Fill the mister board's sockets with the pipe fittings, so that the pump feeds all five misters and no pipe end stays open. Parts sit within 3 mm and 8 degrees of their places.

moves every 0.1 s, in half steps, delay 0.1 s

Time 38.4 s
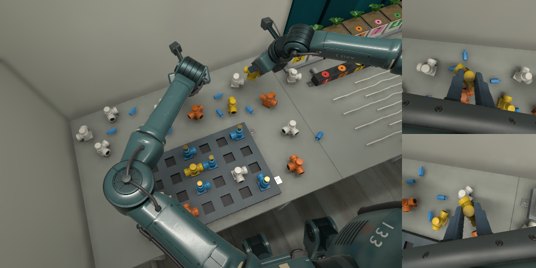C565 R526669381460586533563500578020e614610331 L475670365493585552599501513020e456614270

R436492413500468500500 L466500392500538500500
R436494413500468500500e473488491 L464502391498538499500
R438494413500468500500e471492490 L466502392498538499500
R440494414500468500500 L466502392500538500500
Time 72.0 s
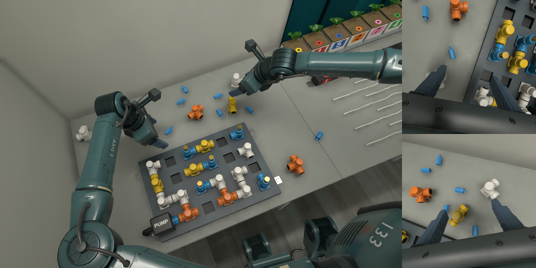C565 R519678381459583538567500574080e607613329 L451677334524596513549499413080e449615254

R494518579510522509500 L432526548495490513500
R496518555507512506500 L452526533
R498512524 L475516516
L492506506499500502500
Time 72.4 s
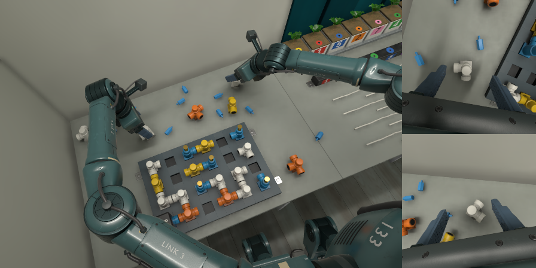C565 R518681394459579546575500566080e601620327 L440681342518598511552500415080e454617265

hold
L500500500
hold
hold
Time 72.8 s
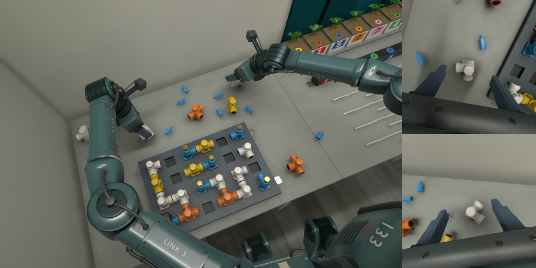C565 R518681393459579546575500566080e601620327 L440681342518598511552500415080e454617266

hold
L498500499
R499500502
hold
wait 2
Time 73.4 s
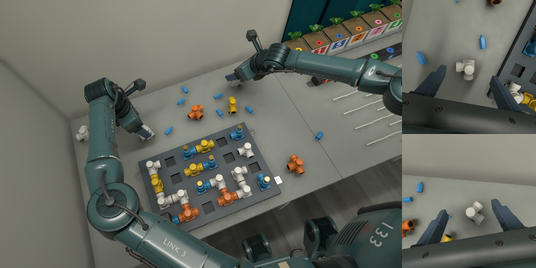C565 R518681394459579546575500566080e601620327 L440681342518598511552500415080e454617266

R498520499500500500460 L506522502500500500460
R498540499500500500460 L507544504500500500460
R498544499500500500460 L507546504500500500460
R499530502500500500460 L501530502500500500460
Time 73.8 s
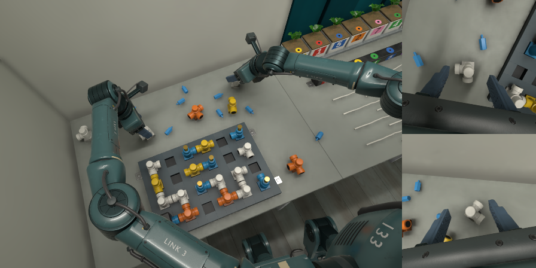C565 R518686394459579546575500566061e599624326 L441687342518598511552500415061e455620267

R500516500500500500461 L500514500500500500462
L500506500
R500500500
hold
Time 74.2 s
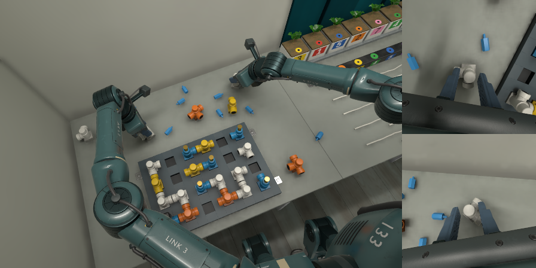C565 R518689394459579546575500566020e598626326 L441690343518598511552500415020e455621267

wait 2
R500500500500500500497 L500500500500500500497
R500496500 L501496498
R501476498 L501472496500496500500
R498452491500498500500 L503448495500490500500
